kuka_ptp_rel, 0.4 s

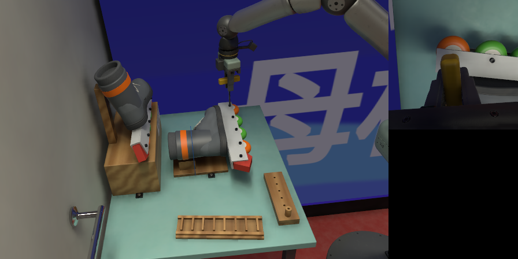R joints 25 46 -13 72 10 63 131, 576 -336 200, 0 0 -100, -19 98 0, 17. Torso joints 582. Base. Camera 750 792 833, -2 -81 -58, -99 8 -7

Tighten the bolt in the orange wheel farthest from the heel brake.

PTP_REL {A1 -1.38, A2 0.25, A3 -2.63, A4 0.10, A5 2.35, A6 0.11, A7 10.74}
GRIP(0.0)
